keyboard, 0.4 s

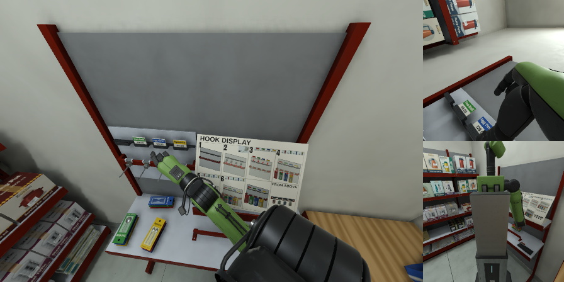R -191 394 382, -53 31 79, -55 -84 -3, 48, tips 15 3 125, 14 90 125, 6 43 74, -10 40 65. Base. Head -44 38. Camera 924, 0 62 79, 100 0 0

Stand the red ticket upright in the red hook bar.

> d37 f43 s69 q10 j2 x1
